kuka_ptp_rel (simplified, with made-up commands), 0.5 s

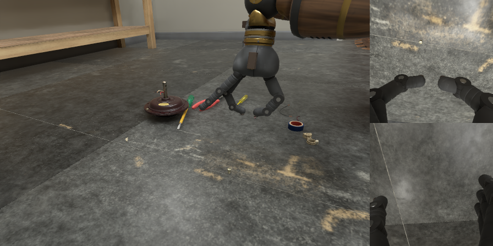R joints 32 0 78 0 -110 -90, 619 -237 181, 0 0 -100, 0 100 0, 126, tips 0 -75 145, 23 74 147, 0 74 147, -23 74 147. L joints -6 48 108 36 -98 16, 419 496 157, 1 21 -98, -100 -8 -3, 16, tips 0 18 129, 23 -103 129, 0 -16 131, -23 -101 131. Torso joints 99. Camera 289 977 374, 47 -77 -43, -86 -50 -6

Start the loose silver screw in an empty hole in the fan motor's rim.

R: PTP_REL {A1 0.03, A2 0.00, A3 0.08, A4 0.00, A5 -0.11, A6 0.00}
L: GRIP(16.0)
SET_torso({t1 -45.1})
